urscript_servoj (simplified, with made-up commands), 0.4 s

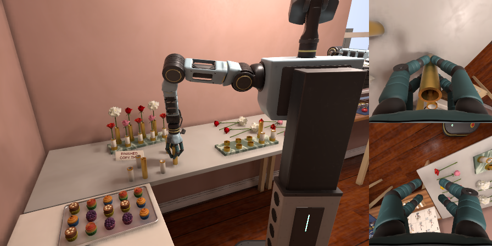R joints 107 65 -102 87 -83 94 111, 501 -388 1136, 0 0 -100, 0 100 0, 32, tips 19 -24 131, 19 24 131, -19 24 131, -19 -24 131. L joints 17 104 -76 104 -87 31 -127, 224 537 857, 0 0 -100, -60 -80 0, 0, tips 19 7 131, 19 -9 131, -19 -9 131, -19 9 131. Torso joints 808. Base. Camera -831 439 1442, 93 4 -35, 3 -100 -3
right: servoj([1.8722, 1.1312, -1.7838, 1.5123, -1.4483, 1.6393, 1.9425])
right: rq_move(182)
right: set_thumb([0.019, -0.024, 0.131])
right: set_index([0.019, 0.024, 0.131])
right: set_middle([-0.019, 0.024, 0.131])
right: set_ring([-0.019, -0.024, 0.131])
left: servoj([0.3017, 1.8190, -1.3255, 1.8119, -1.5124, 0.5389, -2.2153])
left: rq_move(255)
left: set_thumb([0.019, 0.007, 0.131])
left: set_index([0.019, -0.009, 0.131])
left: set_middle([-0.019, -0.009, 0.131])
left: set_ring([-0.019, 0.009, 0.131])
set_torso([0.808])
set_base([0.000, 0.000, 0.0000])

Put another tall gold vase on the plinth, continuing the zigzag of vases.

right: set_thumb([0.019, -0.023, 0.131])
left: servoj([0.3141, 1.8929, -1.2847, 1.9099, -1.5280, 0.5832, -2.1616])
left: set_thumb([0.019, -0.003, 0.127])
left: set_index([0.019, 0.005, 0.126])
left: set_middle([-0.019, 0.005, 0.126])
left: set_ring([-0.019, -0.005, 0.126])
set_base([0.000, 0.000, 0.0002])
